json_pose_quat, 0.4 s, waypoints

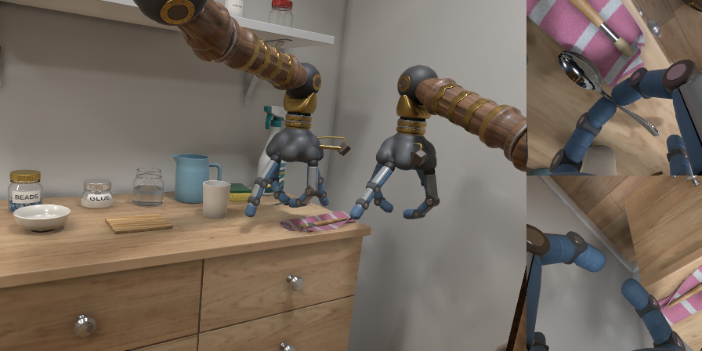R 439 -313 64, 1 0 -100, 100 9 1, 30, tips 0 -25 163, 146 0 158, 0 24 163, -145 0 158. L 602 -136 52, -1 1 -100, -99 -14 1, 1, tips 0 10 162, 122 0 175, 0 -11 163, -115 0 177. Camera -154 444 295, 82 -54 -18, -54 -84 9
{"right": {"position": [0.439, -0.313, 0.064], "rotation": [0.003, 0.673, 0.740, 0.002], "gripper": 0.030, "thumb": [0.000, -0.025, 0.163], "index": [0.146, 0.000, 0.158], "middle": [0.000, 0.024, 0.163], "ring": [-0.145, 0.000, 0.158]}, "left": {"position": [0.602, -0.136, 0.052], "rotation": [0.000, -0.755, 0.656, 0.006], "gripper": 0.001, "thumb": [0.000, 0.010, 0.162], "index": [0.122, 0.000, 0.175], "middle": [0.000, -0.011, 0.163], "ring": [-0.115, 0.000, 0.177]}}

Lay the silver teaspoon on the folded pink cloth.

{"right": {"position": [0.402, -0.337, 0.064], "rotation": [0.002, 0.674, 0.739, -0.001], "index": [0.145, 0.000, 0.158], "middle": [0.000, 0.025, 0.163]}, "left": {"position": [0.607, -0.219, 0.044], "rotation": [0.001, -0.755, 0.656, 0.000], "gripper": 0.000, "thumb": [0.000, 0.008, 0.160], "index": [0.129, 0.000, 0.170], "middle": [0.000, -0.006, 0.159], "ring": [-0.116, 0.000, 0.177]}}
